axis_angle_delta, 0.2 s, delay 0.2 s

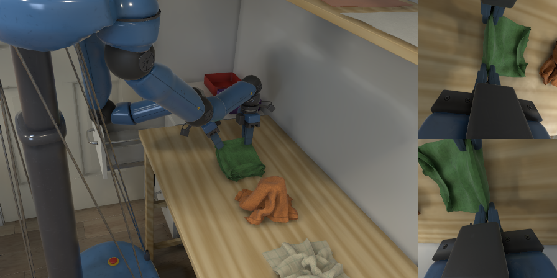R 603 30 849, 0 -10 -99, 6 99 -10, 9. L 484 35 854, 48 -16 -86, -14 -98 10, 8. Base. Camera -168 -1077 1665, 41 75 -52, 90 -44 7

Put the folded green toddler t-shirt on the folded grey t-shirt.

right position: 0.0 0.0 3.8; rotation: -0.66 0.68 0.32 0.2; gripper: 0.5
left position: 0.1 0.0 3.8; gripper: 0.6
base: 0.0 0.0 0.0
